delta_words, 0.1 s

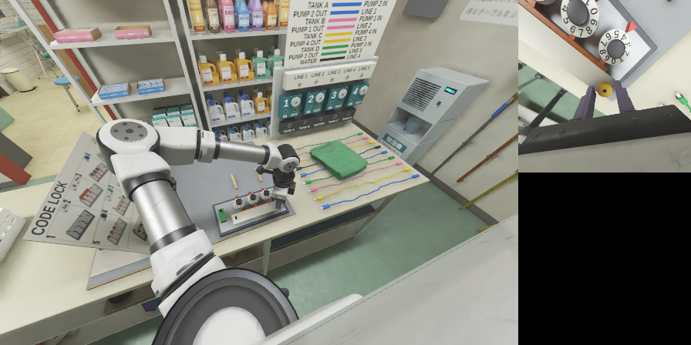R 78 562 372, 0 100 0, 27 0 96, 34. Base. Camera 630, 0 73 68, 100 0 0

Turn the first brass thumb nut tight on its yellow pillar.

R right 0 tipaway 0 close 19 B500500500
